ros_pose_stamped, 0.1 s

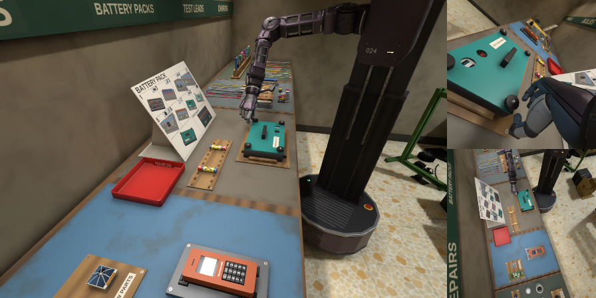R 451 -350 844, 0 0 -100, 95 31 0, 17, tips 14 19 90, 14 60 91, 5 36 62, -8 34 55, -18 33 50. Base. Camera 1176 150 1266, -62 -57 -54, -67 74 -1
pose: {position: {x: 0.4510, y: -0.3499, z: 0.8440}, orientation: {x: -0.588, y: -0.809, z: 0.000, w: 0.000}}
gripper: {position: 0.0166}
thumb: {thumb_x: 0.0140, thumb_y: 0.0187, thumb_z: 0.0902}
index: {index_x: 0.0140, index_y: 0.0595, index_z: 0.0911}
middle: {middle_x: 0.0054, middle_y: 0.0363, middle_z: 0.0621}
ring: {ring_x: -0.0083, ring_y: 0.0340, ring_z: 0.0552}
little: {little_x: -0.0180, little_y: 0.0326, little_z: 0.0502}
base: {forward: 0.0000, left: 0.0000, turn_left: 0.000}

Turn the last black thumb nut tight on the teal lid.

pose: {position: {x: 0.4533, y: -0.3157, z: 0.8440}, orientation: {x: -0.589, y: -0.808, z: 0.002, w: -0.001}}
gripper: {position: 0.0164}
index: {index_x: 0.0140, index_y: 0.0606, index_z: 0.0912}
middle: {middle_x: 0.0054, middle_y: 0.0363, middle_z: 0.0622}
ring: {ring_x: -0.0084, ring_y: 0.0343, ring_z: 0.0556}
little: {little_x: -0.0178, little_y: 0.0327, little_z: 0.0501}
base: {forward: 0.0000, left: -0.0001, turn_left: -0.001}
